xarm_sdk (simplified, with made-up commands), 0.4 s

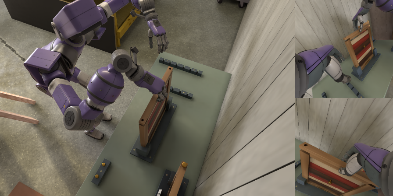R 596 -175 1095, 13 12 -98, 99 -12 11, 18, tips 16 29 125, 22 62 126, 4 62 125, -13 64 121. L 496 120 1043, 11 -37 -92, -79 53 -31, 58, tips 15 -10 124, 21 -84 126, 4 -84 126, -13 -84 122. Base. Camera 713 -639 1818, -17 50 -85, 95 32 0
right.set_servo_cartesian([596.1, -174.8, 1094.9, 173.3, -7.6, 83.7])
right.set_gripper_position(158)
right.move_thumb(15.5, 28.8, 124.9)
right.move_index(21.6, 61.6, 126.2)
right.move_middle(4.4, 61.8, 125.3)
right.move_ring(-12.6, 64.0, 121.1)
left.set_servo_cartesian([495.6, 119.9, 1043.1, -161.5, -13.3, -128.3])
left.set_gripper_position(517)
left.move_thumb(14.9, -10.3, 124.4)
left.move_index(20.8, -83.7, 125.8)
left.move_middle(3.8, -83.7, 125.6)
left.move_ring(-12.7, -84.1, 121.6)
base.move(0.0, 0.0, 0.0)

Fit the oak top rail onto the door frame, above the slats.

right.set_servo_cartesian([595.1, -175.3, 1090.9, 173.3, -7.6, 83.7])
right.set_gripper_position(24)
right.move_thumb(16.5, 51.8, 116.9)
right.move_index(20.6, 47.6, 121.2)
right.move_middle(4.4, 55.8, 122.3)
right.move_ring(-12.6, 55.0, 121.1)
left.set_servo_cartesian([495.5, 119.9, 1043.1, -161.5, -13.3, -128.3])
left.set_gripper_position(518)
left.move_thumb(14.9, -10.4, 124.4)
left.move_index(21.0, -83.1, 125.9)
left.move_middle(3.9, -83.1, 125.7)
left.move_ring(-12.6, -84.7, 121.7)
